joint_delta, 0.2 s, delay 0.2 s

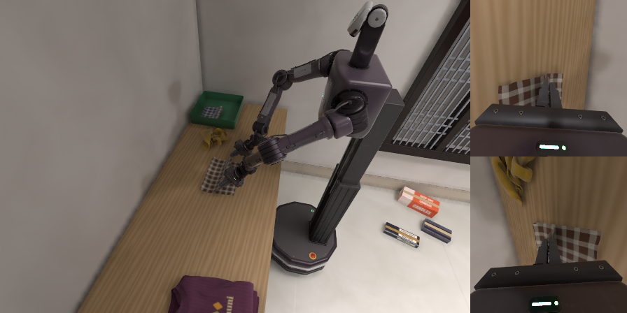R joints 63 13 -127 67 -11 -45 44, 562 -65 78, 69 0 -73, -73 -1 -69, 2. L joints 64 21 -129 70 -14 -49 42, 566 183 76, 68 19 -71, 73 -7 68, 2. Torso joints 938. Base. Camera 332 998 1145, 14 -70 -70, -98 -22 2

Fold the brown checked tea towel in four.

R446496486483581472453498 L449496487488577464464498 B500500500
